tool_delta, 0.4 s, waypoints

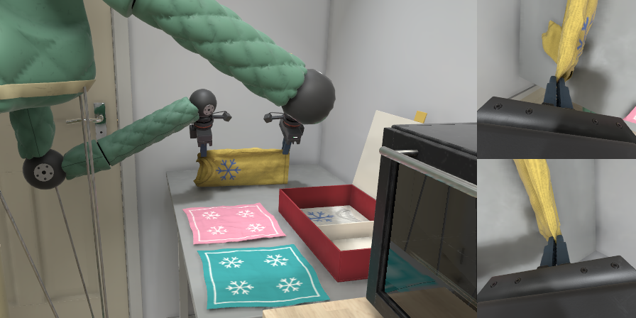R 175 370 1500, -10 89 45, -18 -46 87, 4. L -117 367 1438, -3 89 46, 18 46 -87, 4. Base. Camera 506, 0 26 97, 100 -1 0

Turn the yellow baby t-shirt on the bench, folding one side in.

R500391541511500500500 L498609541488489500501 B500500500
